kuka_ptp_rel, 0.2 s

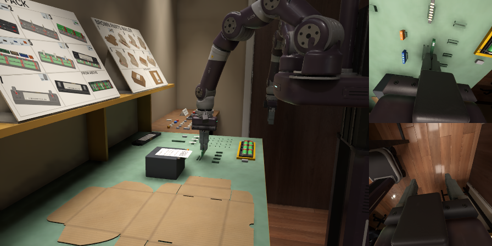R joints 83 55 39 55 0 30 -84, 115 -642 54, 0 -1 -100, 2 -100 1, 72. L joints -35 48 50 57 0 25 -55, 406 -53 49, 0 0 -100, -100 0 0, 5. Torso joints 809. Base. Camera 226 1053 384, 23 -95 -21, -97 -23 1

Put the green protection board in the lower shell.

R: PTP_REL {A1 -0.06, A2 -0.03, A3 0.02, A4 0.02, A5 -0.06, A6 -0.02, A7 0.11}
L: PTP_REL {A1 -5.54, A2 -3.77, A3 2.34, A4 3.67, A5 0.03, A6 -2.21, A7 5.51}
L: GRIP(0.0)
